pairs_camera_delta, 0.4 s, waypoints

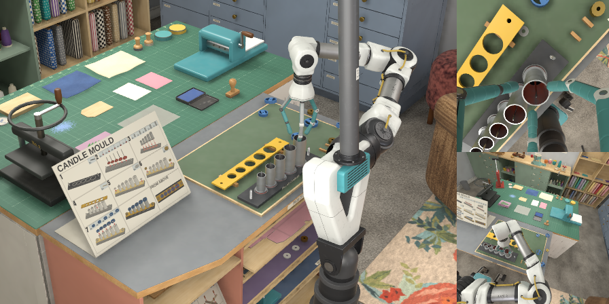R 241 -62 2404, 0 84 55, 86 28 -42, 49, tips 0 -31 199, 26 16 199, -27 15 199. Base. Camera 2275, 1 -83 -55

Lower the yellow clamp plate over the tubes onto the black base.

position x=-90 y=-5 z=-12 rotation rx=+0.0 ry=+4.2 rz=+2.6 grip=+49 thumb thumb_x=+0 thumb_y=-26 thumb_z=+1 index index_x=+22 index_y=+13 index_z=+0 middle middle_x=-22 middle_y=+13 middle_z=+0 | base forward=+0 left=+0 turn_left=+0.0
